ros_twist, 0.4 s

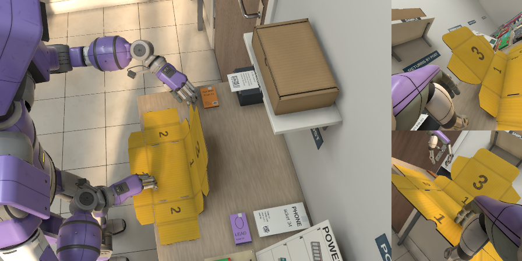R 280 -44 1, 37 13 -92, 87 30 40, 55, tips 15 12 125, 21 82 125, 4 83 124, -12 84 122. L 467 202 94, 36 -35 -86, -53 69 -50, 45, tips 15 -16 125, 21 -75 125, 4 -76 125, -13 -77 122. Base. Camera 392 -522 1214, 7 47 -88, 98 -18 -2

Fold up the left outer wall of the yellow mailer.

right_twist: {linear: {x: 0.007, y: 0.009, z: 0.020}, angular: {x: -0.16, y: 0.59, z: -0.24}}
right_gripper: {position: 0.031}
right_thumb: {thumb_x: 0.005, thumb_y: 0.057, thumb_z: -0.010}
right_index: {index_x: 0.000, index_y: -0.032, index_z: -0.003}
right_middle: {middle_x: 0.000, middle_y: -0.011, middle_z: -0.003}
right_ring: {ring_x: 0.000, ring_y: -0.011, ring_z: 0.000}
left_twist: {linear: {x: 0.030, y: -0.038, z: -0.086}, angular: {x: -0.47, y: -0.17, z: -0.41}}
left_gripper: {position: 0.016}
left_thumb: {thumb_x: 0.000, thumb_y: -0.032, thumb_z: 0.000}
left_index: {index_x: 0.000, index_y: 0.020, index_z: 0.000}
left_middle: {middle_x: 0.000, middle_y: 0.020, middle_z: 0.001}
left_ring: {ring_x: 0.000, ring_y: 0.023, ring_z: 0.000}
cmd_vel: {linear: {x: 0.000, y: 0.000}, angular: {z: 0.000}}
